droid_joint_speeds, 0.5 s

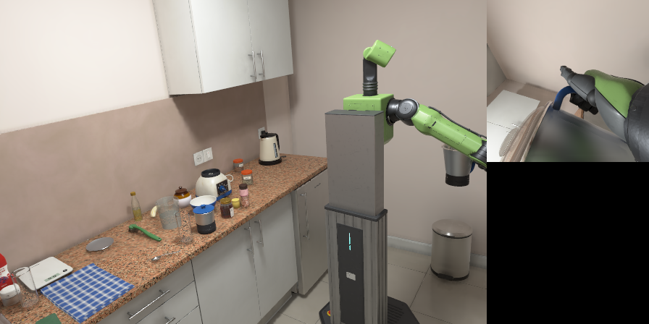R joints -29 64 91 72 159, 342 -304 1160, -16 93 33, 98 19 -8, 0, tips 65 95 79, 22 40 62, 5 41 57, -12 44 54. Torso joints 839. Base. Camera -1520 -772 1703, 66 70 -29, 70 -71 -11

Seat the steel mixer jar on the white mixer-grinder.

[0.00, 0.00, 0.00, 0.00, 0.00, 1.00, 0.000, 0.000, 0.000, 0.000, 0.000, 0.000, 0.000, 0.000, 0.000, 0.000, 0.000, 0.000, 0.000, 0.081, 0.000, -0.006]
